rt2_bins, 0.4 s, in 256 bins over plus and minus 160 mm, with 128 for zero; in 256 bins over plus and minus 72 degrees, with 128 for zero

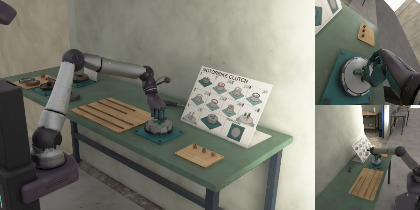R 562 -145 63, 0 0 -100, -30 -95 0, 3, tips 17 34 106, 18 59 108, 7 45 62, -10 43 55, -22 42 51. Base. Camera -635 -1314 787, 66 66 -36, 70 -71 0

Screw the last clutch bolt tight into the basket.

0 129 127 127 128 127 208 246 128 128 128 128 128 128 128 128 128 128 128 128 128 128 128 128 128 128
